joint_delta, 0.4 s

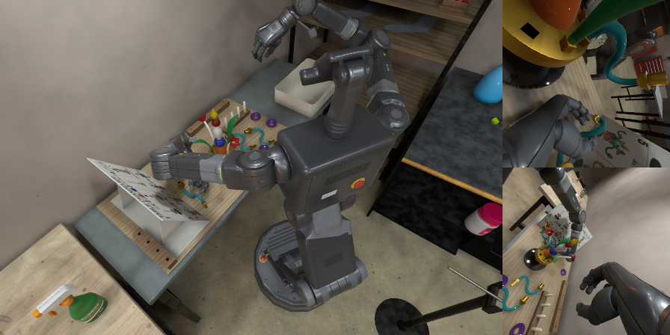R joints 103 27 -67 88 111 -72 -43, 461 7 1303, 36 17 -92, -23 97 9, 23, tips 15 28 125, 24 65 125, 6 65 125, -10 41 66, -21 39 59. L joints 72 52 -109 68 114 -111 -38, 255 406 921, -90 41 -14, 23 73 65, 28, tips 15 -26 124, 23 -69 125, 6 -68 125, -10 -40 66, -22 -39 59. Torso joints 373. Base. Camera -402 386 1876, 56 -19 -80, -38 -92 -4

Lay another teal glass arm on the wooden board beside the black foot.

R500500500499500500499501t500500500i500500500m500501499r500500500l500500500 L493534499537489513502500t499500500m500500499r500500500l500500500 B500500500
